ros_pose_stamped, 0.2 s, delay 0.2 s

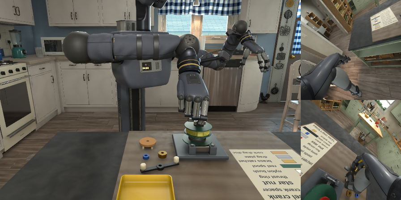R 619 -153 130, 0 0 -100, 87 -50 0, 13, tips 17 27 106, 17 65 108, 6 45 62, -10 43 56, -22 42 51. L 378 425 212, 0 0 -100, -100 0 0, 96, tips 15 12 123, 21 -106 124, 4 -106 125, -13 -107 122, -28 -104 102. Base. Camera 989 -514 344, -83 49 -28, 51 86 0
right_pose: {position: {x: 0.6191, y: -0.1528, z: 0.1303}, orientation: {x: -0.865, y: -0.502, z: 0.001, w: 0.002}}
right_gripper: {position: 0.0130}
right_thumb: {thumb_x: 0.0174, thumb_y: 0.0272, thumb_z: 0.1064}
right_index: {index_x: 0.0175, index_y: 0.0650, index_z: 0.1079}
right_middle: {middle_x: 0.0063, middle_y: 0.0453, middle_z: 0.0624}
right_ring: {ring_x: -0.0101, ring_y: 0.0427, ring_z: 0.0557}
right_little: {little_x: -0.0219, little_y: 0.0422, little_z: 0.0507}
left_pose: {position: {x: 0.3779, y: 0.4250, z: 0.2115}, orientation: {x: 0.707, y: -0.707, z: 0.000, w: 0.000}}
left_gripper: {position: 0.0960}
left_thumb: {thumb_x: 0.0150, thumb_y: 0.0120, thumb_z: 0.1231}
left_index: {index_x: 0.0211, index_y: -0.1057, index_z: 0.1242}
left_middle: {middle_x: 0.0040, middle_y: -0.1062, middle_z: 0.1253}
left_ring: {ring_x: -0.0125, ring_y: -0.1069, ring_z: 0.1215}
left_little: {little_x: -0.0281, little_y: -0.1044, little_z: 0.1022}
base: {forward: 0.0000, left: 0.0000, turn_left: 0.000}

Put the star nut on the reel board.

right_pose: {position: {x: 0.6620, y: -0.1973, z: 0.0550}, orientation: {x: -0.869, y: -0.495, z: 0.002, w: -0.001}}
right_gripper: {position: 0.0004}
right_thumb: {thumb_x: 0.0174, thumb_y: 0.0342, thumb_z: 0.1035}
right_index: {index_x: 0.0192, index_y: 0.0544, index_z: 0.1033}
right_middle: {middle_x: 0.0064, middle_y: 0.0446, middle_z: 0.0627}
right_ring: {ring_x: -0.0103, ring_y: 0.0429, ring_z: 0.0554}
right_little: {little_x: -0.0214, little_y: 0.0417, little_z: 0.0513}
left_pose: {position: {x: 0.3777, y: 0.4252, z: 0.2115}, orientation: {x: 0.707, y: -0.707, z: 0.000, w: 0.000}}
base: {forward: 0.0001, left: 0.0000, turn_left: 0.000}
